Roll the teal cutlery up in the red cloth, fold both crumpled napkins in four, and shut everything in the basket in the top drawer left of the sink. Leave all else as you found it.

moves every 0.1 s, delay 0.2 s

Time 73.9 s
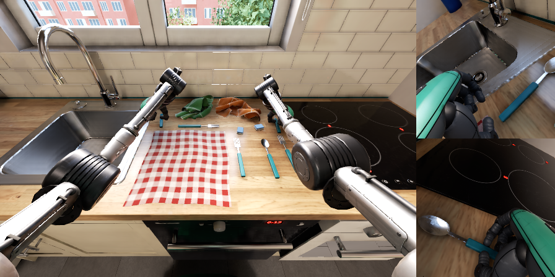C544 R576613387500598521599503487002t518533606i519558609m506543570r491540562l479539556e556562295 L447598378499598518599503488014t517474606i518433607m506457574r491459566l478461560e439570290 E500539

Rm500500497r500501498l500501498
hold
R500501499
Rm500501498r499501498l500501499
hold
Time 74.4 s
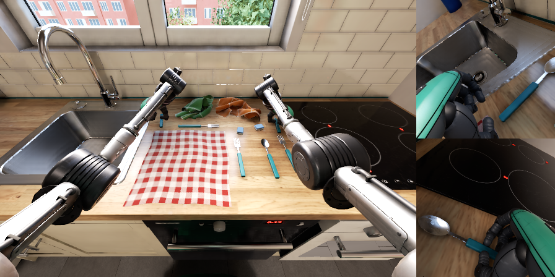C544 R576613387500598521599503487002t518533606i519558609m506544566r491541559l479540553e556561295 L447598378499598518599503488014t517474606i518433607m506457574r491459566l478461560e439570290 E500539

R500501500
hold
hold
hold
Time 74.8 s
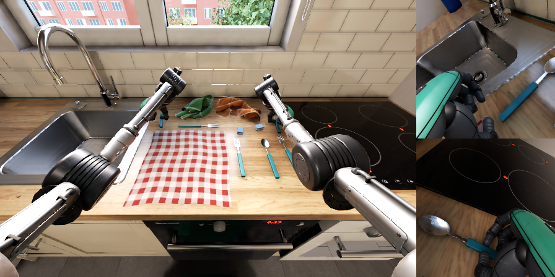C544 R576613387500598521599503487003t518533606i519558609m506545564r490541558l478541552e556562295 L447598378499598518599503488014t517474606i518433607m506457574r491459566l478461560e439570290 E500539

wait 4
Rt500501499i500497498
Rt500500501i500499500
Rt500499500i500501500
Rt500498500i500502500
Rt500497501i500503500
Rt500496501i500503500
Rt499493500i499508500m500499504r500500502l500500502
Rt500496499i499507499m500500506r500500504l501497503
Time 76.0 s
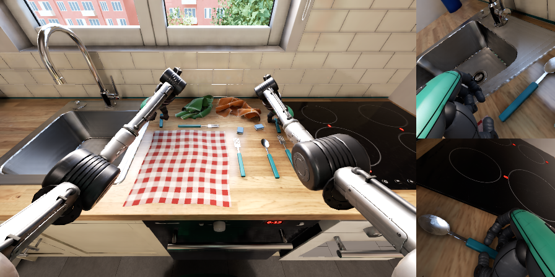C544 R576613387500598521599503487006t518531607i518560609m506545564r490541557l478541552e556562295 L447598378499598518599503488014t517474606i518433607m506457574r491459566l478461560e439570290 E500539

Rt500499499i499504499m500499507r500499503l501498504
Rt500501500m500500505r500500502l500499502
Rm500500504r500500502l500500502
Rr500500502l500500502
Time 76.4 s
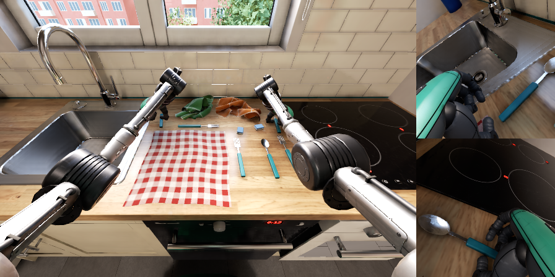C544 R576613387500598521599503487014t518526606i518567608m506544570r490541561l479539555e556562295 L447598378499598518599503488014t517474606i518433607m506457574r491459566l478461560e439570290 E500539

Rr500500502
Rr500500502l500500502
Rr500500502
Rr500500502
Rl501500501
Rr500499501
